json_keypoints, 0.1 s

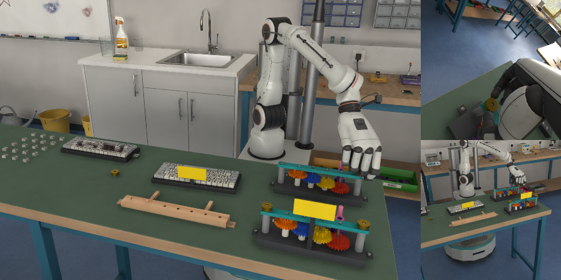R 479 358 942, 0 -1 -100, 90 44 -1, 17, tips 24 39 154, 24 93 156, 9 62 105, -14 57 94, -31 56 84. Base. Camera 1560 249 1513, -86 -30 -41, -32 95 0
{"arm": {"points": [478.8, 359.6, 1061.6, 462.0, 350.1, 941.7, 495.2, 366.5, 941.5], "thumb": [24.5, 39.4, 154.4], "index": [24.3, 93.3, 156.3], "middle": [9.2, 62.0, 105.3], "ring": [-14.0, 57.1, 93.8], "little": [-30.6, 55.6, 84.5]}, "base": [0.0, 0.0, 0.000]}

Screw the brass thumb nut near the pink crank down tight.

{"arm": {"points": [479.9, 358.8, 1062.7, 465.2, 347.3, 942.7, 494.6, 369.7, 942.7], "thumb": [24.6, 39.1, 154.4], "index": [24.3, 93.2, 156.2], "middle": [9.2, 62.3, 105.5], "ring": [-14.1, 57.1, 93.4], "little": [-30.4, 55.6, 84.5]}, "base": [-0.1, -0.2, 0.000]}
